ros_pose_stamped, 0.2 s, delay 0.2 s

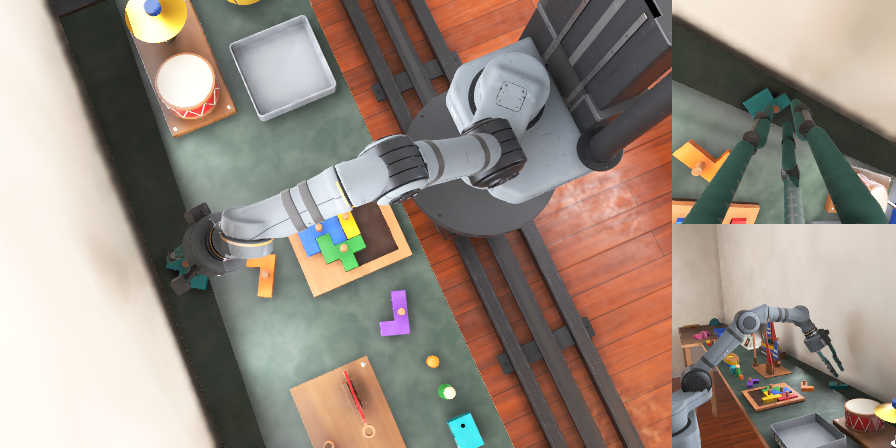R 762 56 82, 48 -18 -86, 81 -29 51, 32. Camera 555 321 1338, -6 -17 -98, -92 40 -1
pose: {position: {x: 0.7617, y: 0.0560, z: 0.0818}, orientation: {x: 0.789, y: 0.553, z: 0.150, w: 0.220}}
gripper: {position: 0.0319}

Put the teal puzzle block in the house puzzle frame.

pose: {position: {x: 0.7731, y: 0.0571, z: 0.0732}, orientation: {x: 0.790, y: 0.548, z: 0.159, w: 0.223}}
